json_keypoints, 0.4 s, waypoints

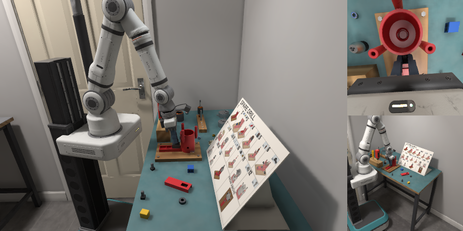R 410 25 74, 16 4 -99, 25 -97 0, 13. Camera 667 -790 564, -28 88 -39, 96 28 -5
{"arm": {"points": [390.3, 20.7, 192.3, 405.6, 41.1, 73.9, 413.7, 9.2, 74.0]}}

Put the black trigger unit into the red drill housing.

{"arm": {"points": [390.5, 21.1, 190.1, 406.6, 38.6, 71.6, 413.2, 12.3, 71.8]}}
